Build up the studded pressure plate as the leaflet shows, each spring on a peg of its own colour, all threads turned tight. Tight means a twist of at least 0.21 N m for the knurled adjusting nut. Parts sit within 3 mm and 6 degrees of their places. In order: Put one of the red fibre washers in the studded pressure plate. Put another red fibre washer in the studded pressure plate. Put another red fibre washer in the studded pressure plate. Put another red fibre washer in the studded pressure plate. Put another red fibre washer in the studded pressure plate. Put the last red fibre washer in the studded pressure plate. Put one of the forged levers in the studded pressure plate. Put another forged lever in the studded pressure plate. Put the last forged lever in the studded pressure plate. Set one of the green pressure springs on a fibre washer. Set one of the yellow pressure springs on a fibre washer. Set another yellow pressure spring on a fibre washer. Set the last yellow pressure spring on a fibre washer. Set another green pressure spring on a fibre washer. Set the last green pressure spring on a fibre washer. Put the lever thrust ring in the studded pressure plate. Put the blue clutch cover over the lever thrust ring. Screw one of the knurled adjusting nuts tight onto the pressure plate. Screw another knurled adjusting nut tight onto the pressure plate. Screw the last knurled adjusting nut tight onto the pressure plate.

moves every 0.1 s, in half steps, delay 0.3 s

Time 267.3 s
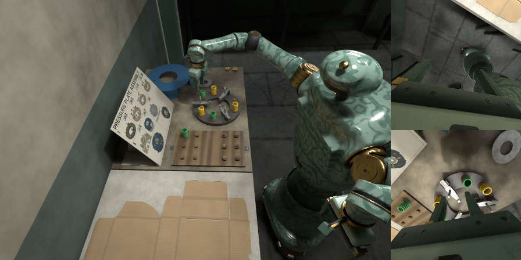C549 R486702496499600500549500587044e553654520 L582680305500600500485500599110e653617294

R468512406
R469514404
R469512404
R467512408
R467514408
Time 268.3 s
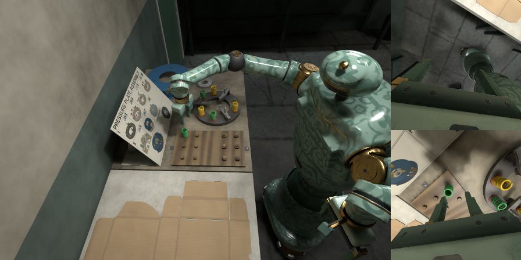C549 R469710446500600500549500587044e530658482 L582680305500600500485500599110e653617294

R502508501
hold
hold
hold
hold
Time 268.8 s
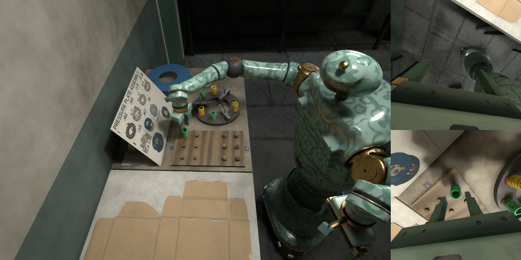C549 R468716443499600500549500587044e530661481 L582680305500600501485500599110e653617294

R500506500
R500514500
R500528500
R500536500
R500530500
R502518501
R502508501
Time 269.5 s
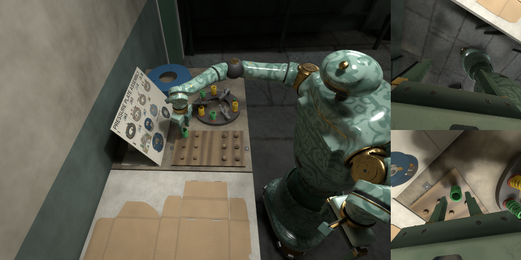C549 R467721443499600500549500587044e529664481 L582680305500600501485500599110e653617294

hold
hold
R500500500500500500478
hold
hold
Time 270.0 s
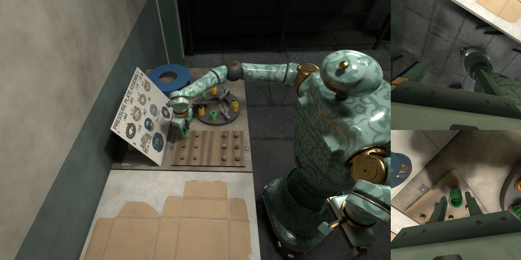C549 R467725443499600500549500587044e529666481 L582680305500600501485500599110e653617294

R502498501
R502496501
R500486500
R502472501500500500504
R507454503
R515440511
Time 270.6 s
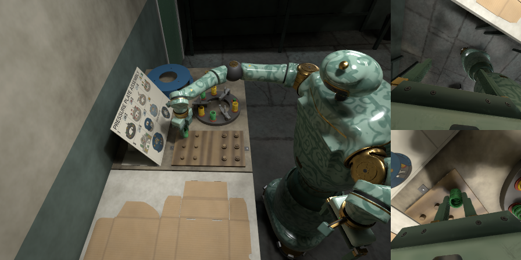C549 R467725443499600500549500587029e529665481 L582680305500600501485500599110e653617294

R535436530
R556442548
R572458561
R580474567
R583486570
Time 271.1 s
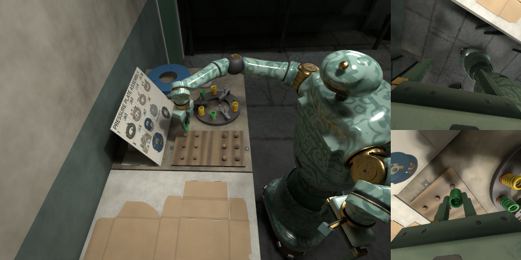C549 R473711448499600500549500587029e534657492 L582680305500600501485499599110e653617294

R585492571
R585496571e566498580
R585500571
R586500569
R583500570
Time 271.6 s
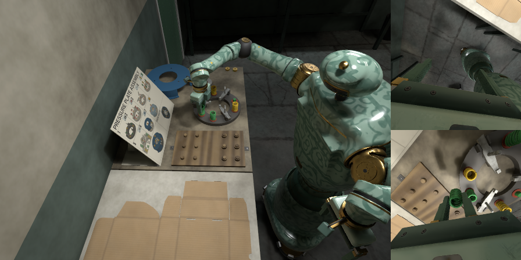C549 R494706466499600500549501587029e550655518 L582680305500600501485499599110e653617294

R583504570
R583506570
R583510570
R580518567
R564528553
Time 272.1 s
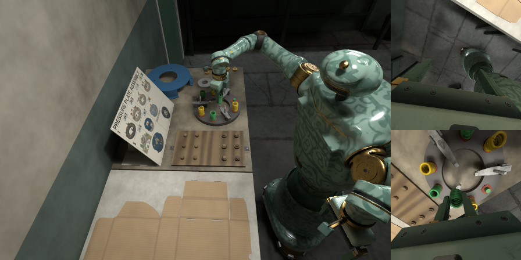C549 R517706485499600500549501587029e573661535 L582680305500600501485499599110e653617294

R547536537
R526536520
R508528508
R501516503
R500504500
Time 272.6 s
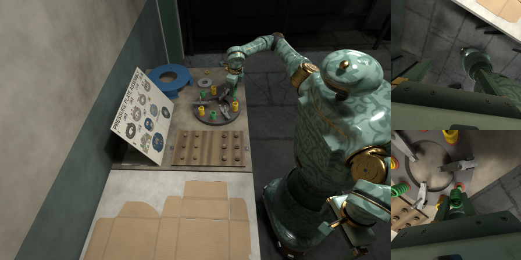C549 R534713499500600499549501587029e593669542 L582680305500600501485499599110e653617294

hold
hold
hold
R500504500
R503508499
R503508499
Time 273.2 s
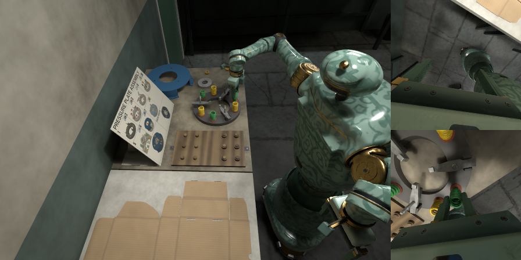C549 R535716499500600500549500587029e593669542 L582680305500600500485500599110e653617294

R500508500
R500512500
R500514500
R502514501
R502512501
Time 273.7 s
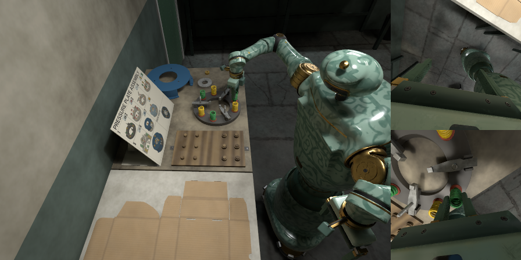C549 R535719499500600500549500587029e593670542 L582680305500600501485500599110e653617294

hold
hold
hold
R500498500500500500511
hold
hold
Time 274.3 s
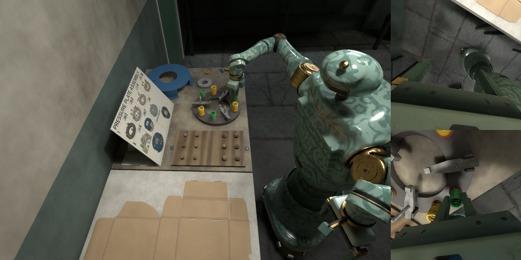C549 R535722499500600500549500587029e594670542 L582680305500600501485500599110e653617294

hold
R500494500
R500480500
R499458502
R498436506
R488434517500496500540
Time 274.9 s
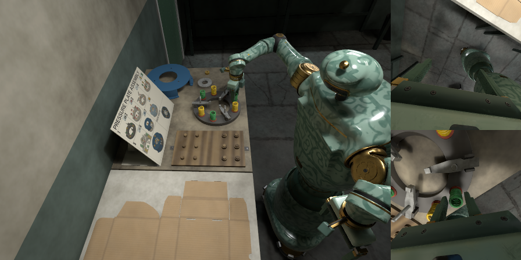C549 R535721499500600500549500587040e593670542 L582680305500600501485500599110e653617294

R473450534500492500540
R456474553500486500540
R442496571500480500530
R434508583502478501500
R433510587502478501500
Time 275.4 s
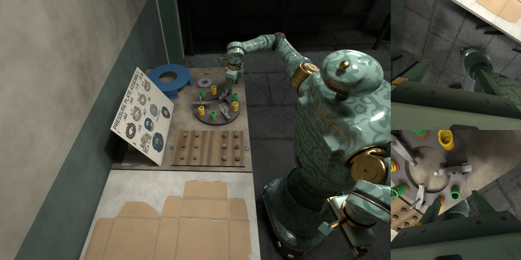C549 R530706505500600499545501589093e591667541 L582680305500600501485500599110e653617294

R433512587502478501500
R431512586502478501500
R430512588502478501500e449480483 Le500502500
R431512586502478501500
R436518579503480503500
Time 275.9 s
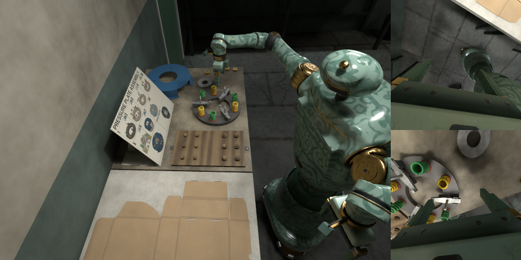C549 R512708528500600499526501597110e581665539 L582680305500600501485500599110e653617294

R448536565504482502500
R465556546502488501500
R481574524
R493570510
R498550504
